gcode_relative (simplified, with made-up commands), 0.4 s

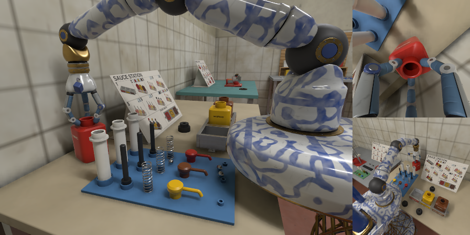R 680 70 135, 0 -1 -100, 98 21 0, 44, tips 0 -31 146, 27 15 147, -24 14 147. Base. Camera 186 525 314, 35 -89 -29, -93 -36 -2

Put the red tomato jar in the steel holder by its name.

G91 G1 X0.1 Y-0.9 Z1.5 A0.0 B0.0 C0.0 S25.0
M100 (thumb) 0.0 11.6 -4.9
M100 (index) -14.5 -7.6 -5.6
M100 (middle) 13.2 -7.8 -6.2
